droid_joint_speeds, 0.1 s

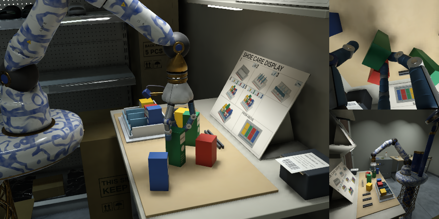R joints 50 35 26 100 -19 50 -51, 470 -239 979, 0 0 -100, 81 59 0, 45, tips 0 -61 147, 13 8 147, -13 8 147. Torso joints 594. Base. Camera 62 -1067 1388, 38 86 -35, 91 -42 -4

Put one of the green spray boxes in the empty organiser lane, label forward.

[-0.01, 0.01, 0.00, -0.01, -0.01, -0.01, 0.00, 0.72, 0.000, 0.104, 0.000, -0.010, -0.011, 0.005, 0.009, -0.008, 0.000, 0.000, 0.000, 0.000, 0.00]
